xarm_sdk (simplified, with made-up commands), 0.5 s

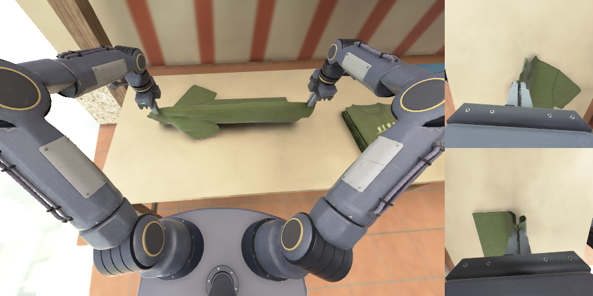R 581 -357 206, 9 1 -100, -99 -7 -9, 3. L 535 269 206, 9 0 -100, 99 7 9, 4. Base. Camera 42 0 731, 52 0 -86, 1 -100 0
right.set_servo_cartesian([580.5, -357.4, 205.7, -174.6, -0.1, -85.8])
right.set_gripper_position(26)
left.set_servo_cartesian([534.9, 269.1, 206.2, 174.8, 0.3, 94.3])
left.set_gripper_position(30)
base.move(0.0, 0.0, 0.0)

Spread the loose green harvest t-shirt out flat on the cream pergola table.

right.set_servo_cartesian([534.9, -361.0, 170.6, -171.2, -0.2, -85.8])
right.set_gripper_position(0)
left.set_servo_cartesian([490.1, 266.3, 171.7, 171.4, 0.1, 94.2])
left.set_gripper_position(0)
